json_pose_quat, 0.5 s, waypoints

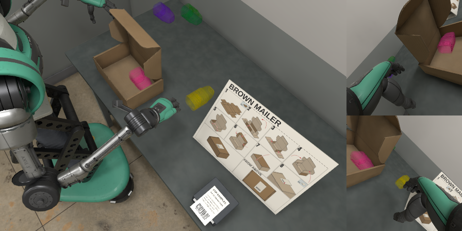R 398 -288 983, 15 8 -98, 88 44 17, 76, tips 15 1 124, 21 93 125, 4 92 125, -12 93 122, -28 94 107. L 396 284 984, 15 -8 -99, -88 45 -17, 90, tips 15 6 124, 21 -99 126, 4 -99 125, -12 -100 122, -28 -100 105. Base. Camera 201 -694 1794, 25 42 -87, 88 -48 2
{"right": {"position": [0.398, -0.288, 0.983], "rotation": [0.043, 0.524, 0.847, 0.077], "gripper": 0.076, "thumb": [0.015, 0.001, 0.124], "index": [0.021, 0.093, 0.125], "middle": [0.004, 0.092, 0.125], "ring": [-0.012, 0.093, 0.122], "little": [-0.028, 0.094, 0.107]}, "left": {"position": [0.396, 0.284, 0.984], "rotation": [0.042, -0.520, 0.850, -0.073], "gripper": 0.090, "thumb": [0.015, 0.006, 0.124], "index": [0.021, -0.099, 0.126], "middle": [0.004, -0.099, 0.125], "ring": [-0.012, -0.100, 0.122], "little": [-0.028, -0.100, 0.105]}, "base": [0.000, 0.000, 0.000]}

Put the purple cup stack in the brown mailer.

{"right": {"position": [0.398, -0.288, 0.897], "rotation": [0.042, 0.523, 0.848, 0.076], "gripper": 0.077, "middle": [0.004, 0.093, 0.125], "little": [-0.028, 0.094, 0.108]}, "left": {"position": [0.397, 0.286, 0.899], "middle": [0.004, -0.100, 0.125], "little": [-0.027, -0.099, 0.105]}}
